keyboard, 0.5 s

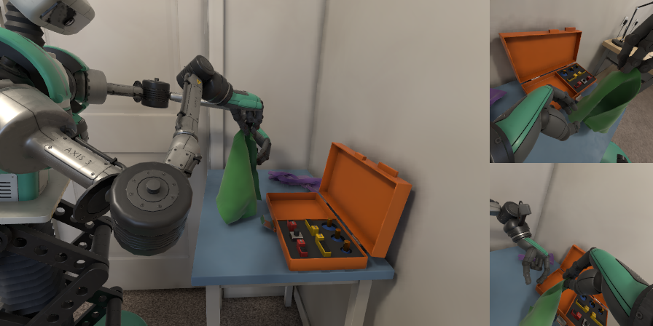R 16 140 722, 20 91 37, 85 -35 39, 0, tips 15 38 126, 25 50 126, 7 51 127, -10 43 56, -22 41 51. L 22 253 816, -41 67 -62, -90 -17 41, 20, tips 15 -29 124, 24 -65 126, 6 -64 125, -10 -41 66, -21 -39 60. Base. Camera 1175, 1 31 95, 100 -3 0

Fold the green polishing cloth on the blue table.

L> a16 f21 s24 k7 e5 j5 x1
